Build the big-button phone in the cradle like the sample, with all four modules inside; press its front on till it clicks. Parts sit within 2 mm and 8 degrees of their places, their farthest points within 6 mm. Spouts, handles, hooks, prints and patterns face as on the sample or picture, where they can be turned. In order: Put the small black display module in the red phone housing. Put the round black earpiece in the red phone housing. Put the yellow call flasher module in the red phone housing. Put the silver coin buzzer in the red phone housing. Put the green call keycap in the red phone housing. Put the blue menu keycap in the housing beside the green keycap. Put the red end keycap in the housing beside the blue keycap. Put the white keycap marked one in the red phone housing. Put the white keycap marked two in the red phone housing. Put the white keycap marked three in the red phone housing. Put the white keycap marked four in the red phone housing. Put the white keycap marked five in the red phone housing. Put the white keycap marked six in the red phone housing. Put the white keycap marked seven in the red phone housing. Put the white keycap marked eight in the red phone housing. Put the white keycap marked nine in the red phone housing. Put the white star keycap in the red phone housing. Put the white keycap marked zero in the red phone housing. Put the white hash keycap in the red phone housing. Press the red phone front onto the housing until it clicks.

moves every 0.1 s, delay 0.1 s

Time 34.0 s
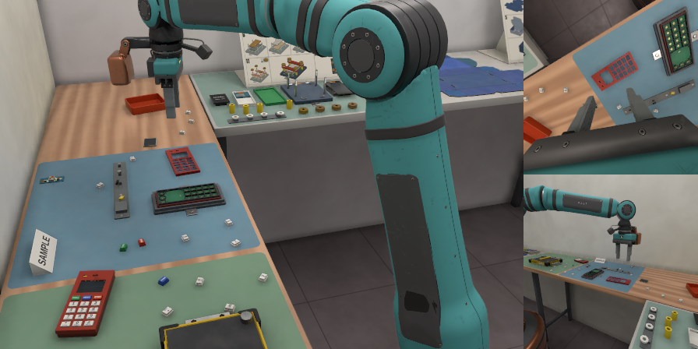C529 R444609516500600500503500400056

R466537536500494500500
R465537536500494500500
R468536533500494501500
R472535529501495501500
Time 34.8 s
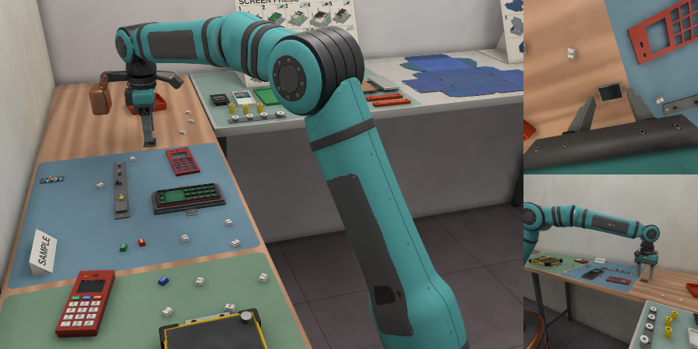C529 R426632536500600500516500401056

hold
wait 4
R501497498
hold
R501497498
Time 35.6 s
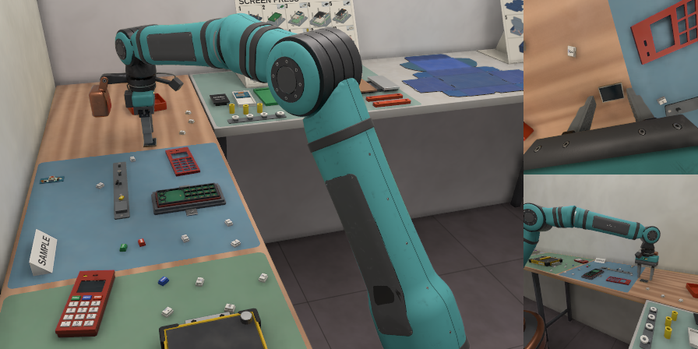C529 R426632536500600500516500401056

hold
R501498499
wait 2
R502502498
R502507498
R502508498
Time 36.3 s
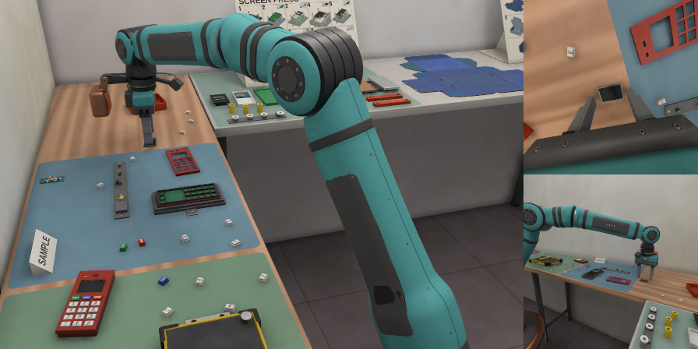C529 R426633536500600500516500401056

R501507499
R501504499
R501502499
hold
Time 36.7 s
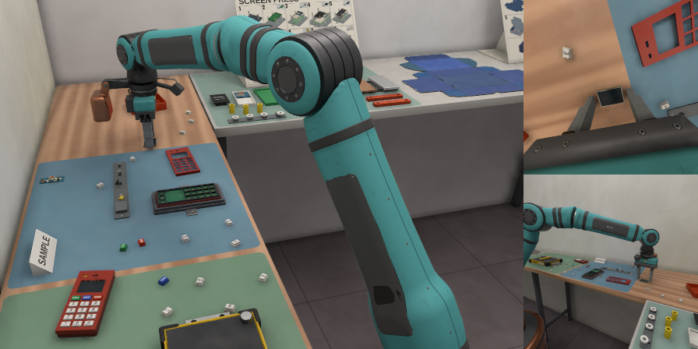C529 R427636535500600500516500401056

hold
R501498499500500500484
hold
hold
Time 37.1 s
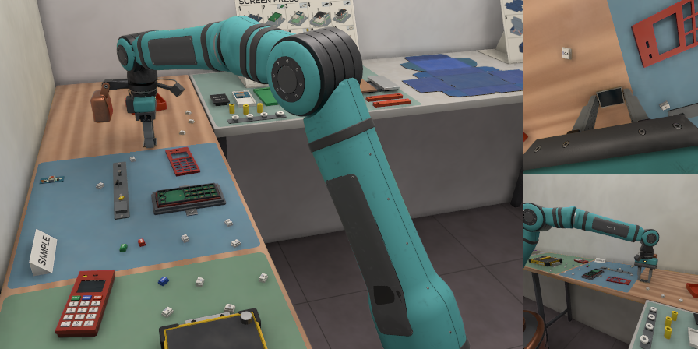C529 R427636535500600500516500401043

hold
hold
R500498499500500500496
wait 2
R501492499
R501485498
R503472493
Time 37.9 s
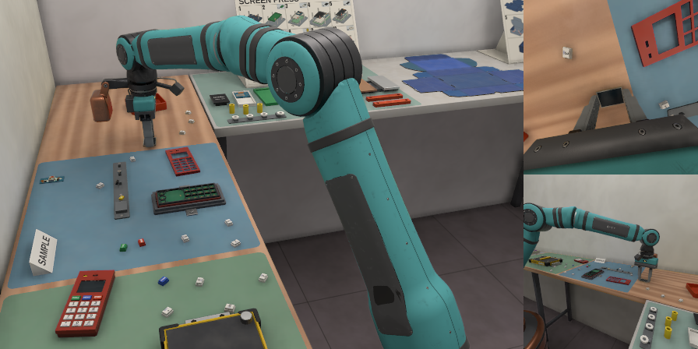C529 R426635535500600500516500401043

R506464485501499500500
R512464471
R517472459500498500500
R520484449500498500500
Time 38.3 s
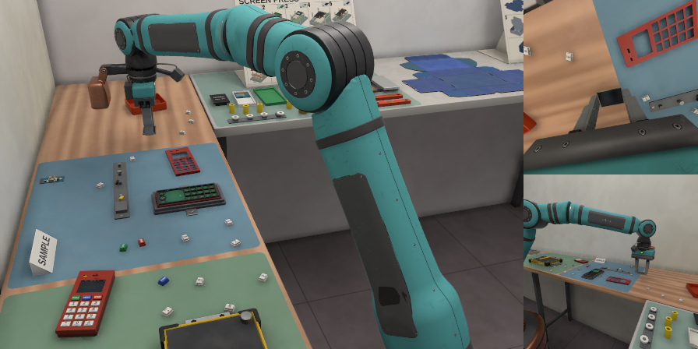C529 R430623527500600500517500402043

R521492445500498500500
R522497443500498500500
R523498443500498500500
R523499443499498500500
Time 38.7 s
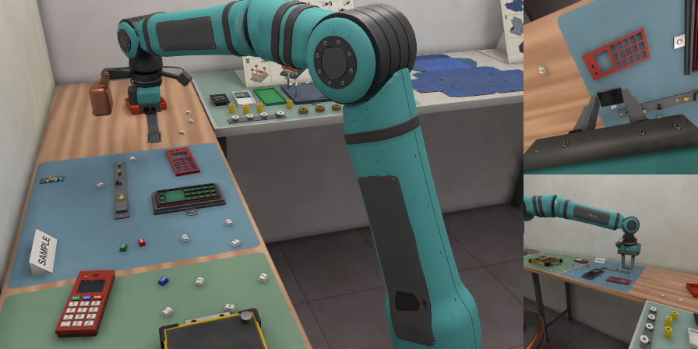C529 R437622508500600501520501402043

R523498443499498500500
R523498443499498500500
R523499443500498500500
R523502443500498500500
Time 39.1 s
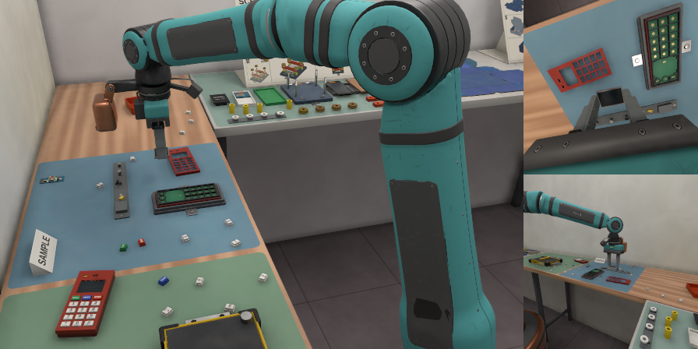C529 R445622488500600500522500403043

R522506443500498500500
R521512449499498500500
R518516456499498500500
R512516470499498500500
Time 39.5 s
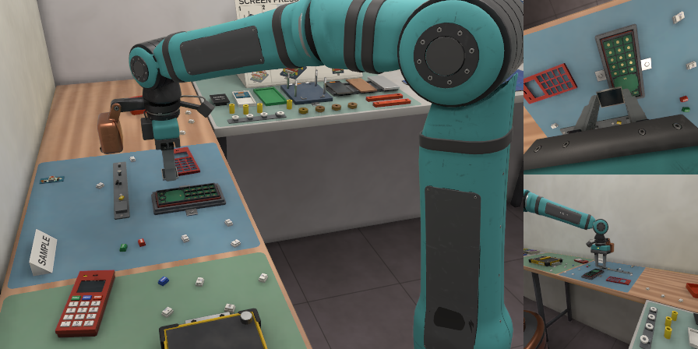C529 R451625471500600500525500403043

R507512482
R503507492500499500500
hold
hold
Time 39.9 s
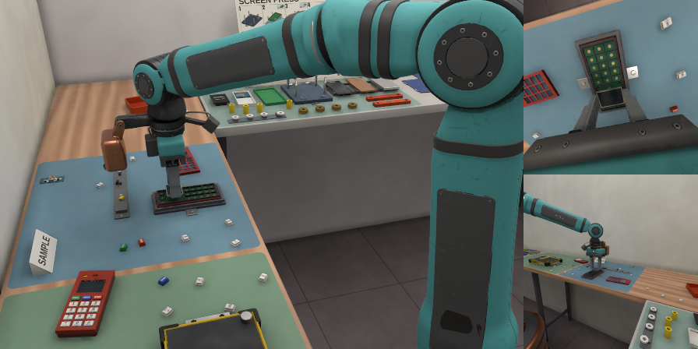C529 R453629465500600500526500403043

hold
R501501500
R501503500
R501504500
R501504499
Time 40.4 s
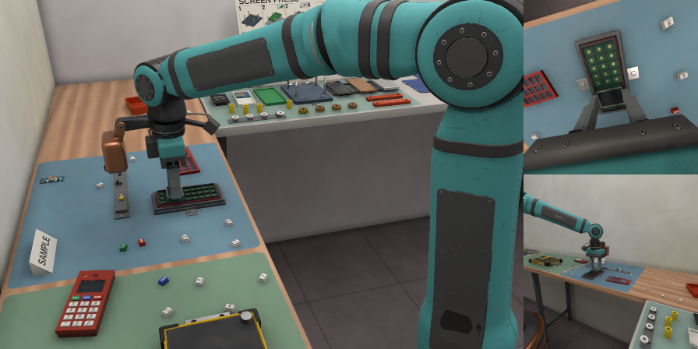C529 R453630465500600500526500404043

R501503499
hold
hold
hold
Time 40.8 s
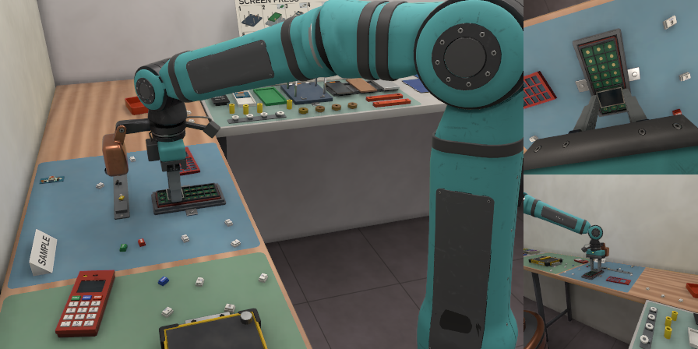C529 R454632465500600500526500404043

R501499499500500500510
R501499499500500500507
hold
hold
R500498499
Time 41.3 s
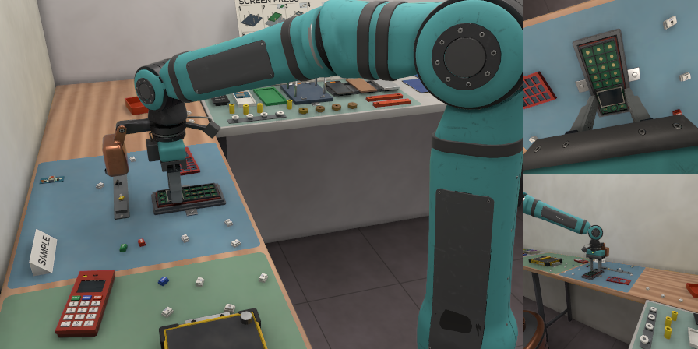C529 R454632465500600500526500404050

R500495499
R500490499500500500473
R496482501
R489476505501499499500
R476477510501499497500
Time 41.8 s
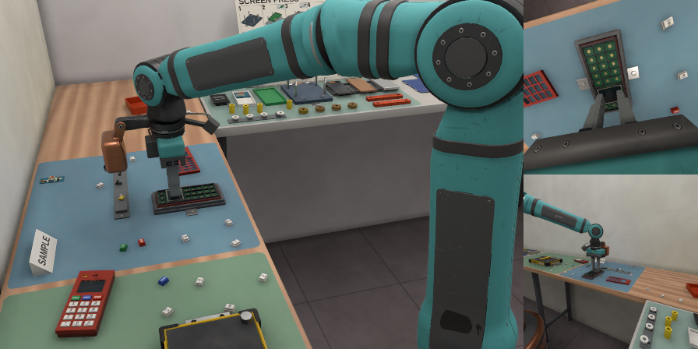C529 R453629466500600500526500404023

R464482515501499496500
R455490519501499495500
R451496521502498495500
R450502521502498496500
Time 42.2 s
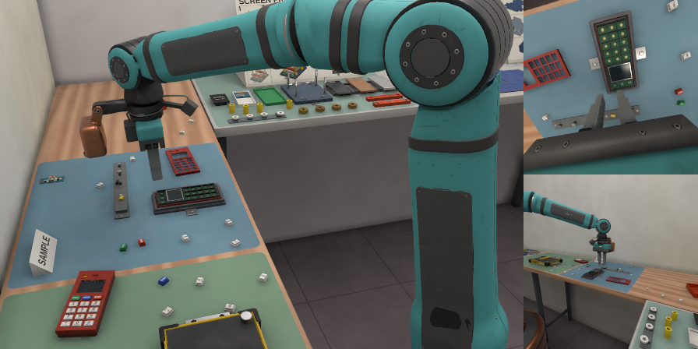C529 R440622472505600501528499404023

R451507521502498496500
R456513519502499496500
R462519516502499496500
R475518511501499496500
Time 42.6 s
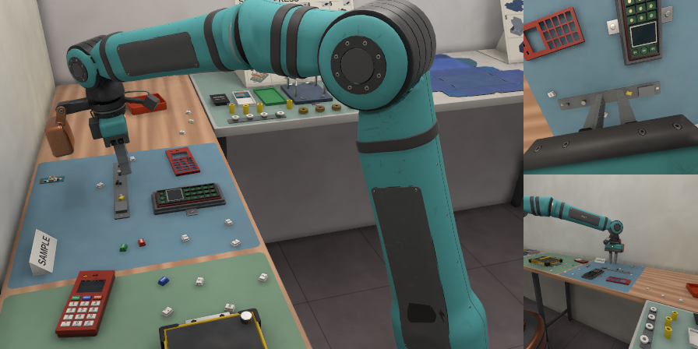C529 R423626479511599503530500404023

R485513505501499497500
R494506502
hold
hold
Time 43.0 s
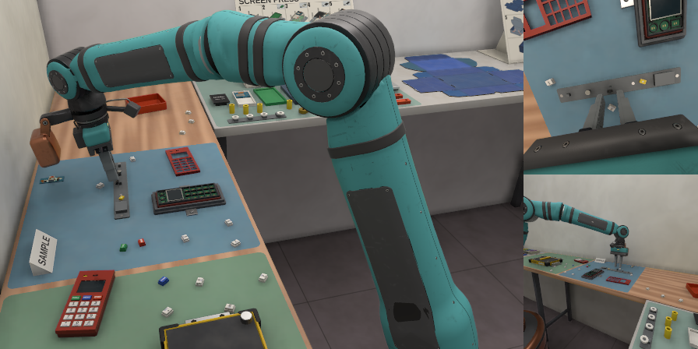C529 R417630482514599504530500405023

hold
R501505499
R501510499
R501511499
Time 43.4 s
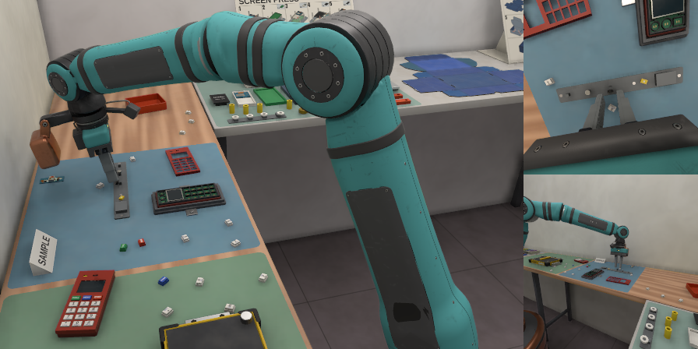C529 R417632482514599504531500405023

R501508499
R501504499
R501502499
hold
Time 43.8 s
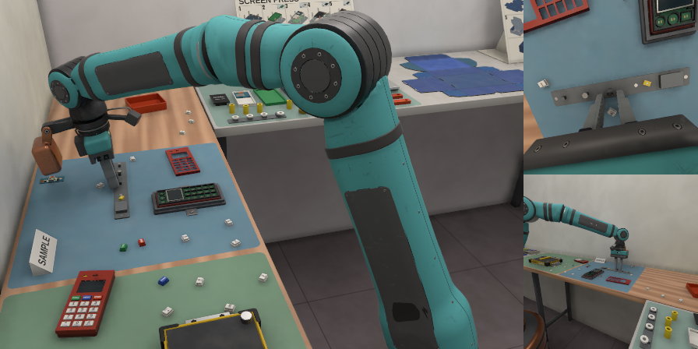C529 R418635482514599504531500405023

hold
R501499499500500500486
hold
hold
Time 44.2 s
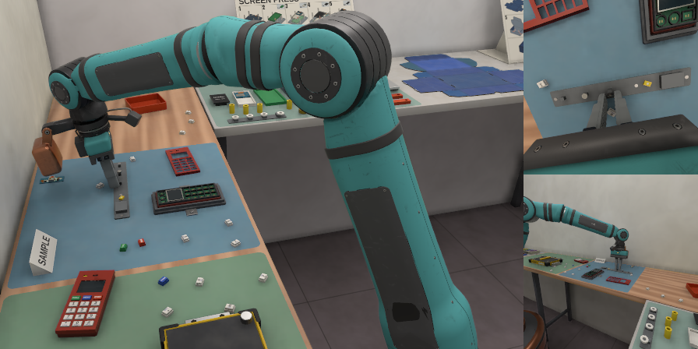C529 R418635482514599504531500405010

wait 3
R501495499500500502500
R501491499499500504500
R504487498497500509500
R507487498496500514500
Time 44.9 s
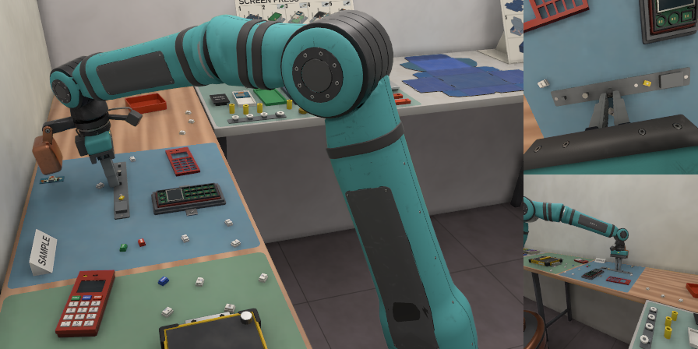C529 R418634482511599504531500405010

R515488497494500519500
R523491496494500521500
R527497495493500522500
R527502495493500522500
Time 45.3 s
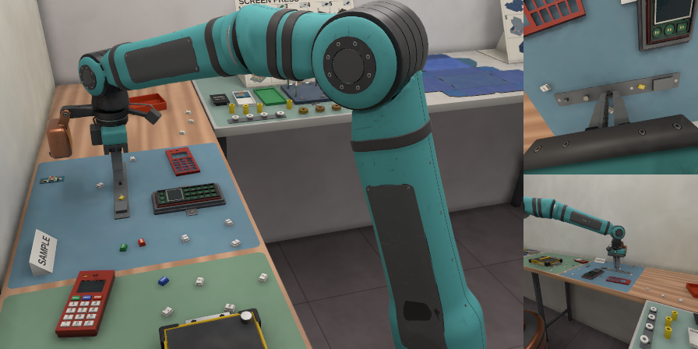C529 R422631481493600498531500405010

R522507496493500522500
R515508497493500521500
R508508498494500518500
R504506499495500514500
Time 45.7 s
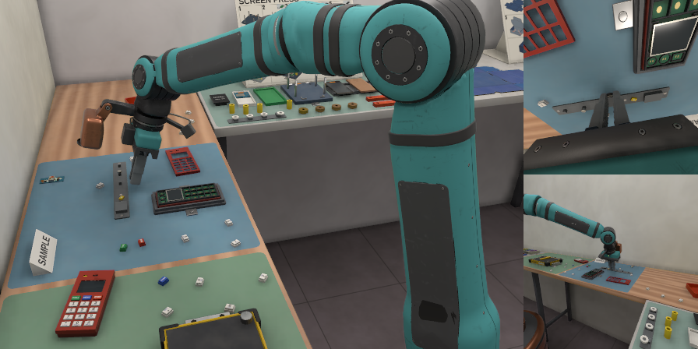C529 R430633480467594489531500405010

R502504500
R501503499
R500501499
hold
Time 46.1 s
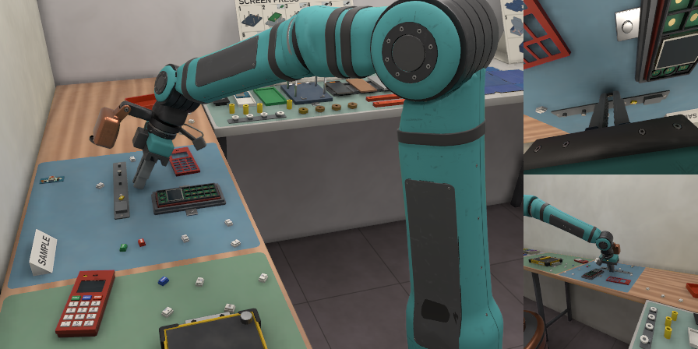C529 R431635480455588485531500405010

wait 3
R501500499
hold
hold
R501500499500500500513
hold
hold
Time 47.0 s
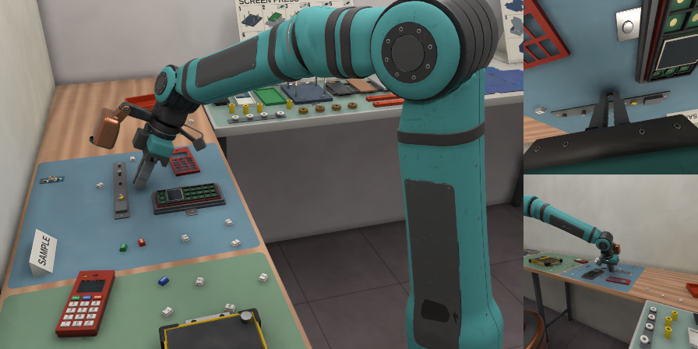C529 R430635480455588485531500405013

R500500500
R501499500501500497500
R501498501503500493500
R502496501505500487500
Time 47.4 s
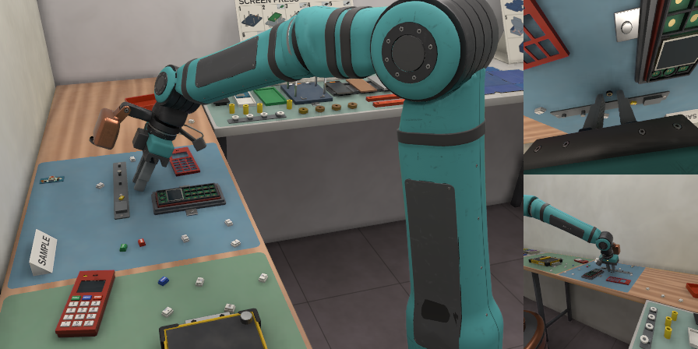C529 R431635480457589486531500405023

R503494500507500482500
R504492499507500479500
R504491500508500478500
R503493500507500478500
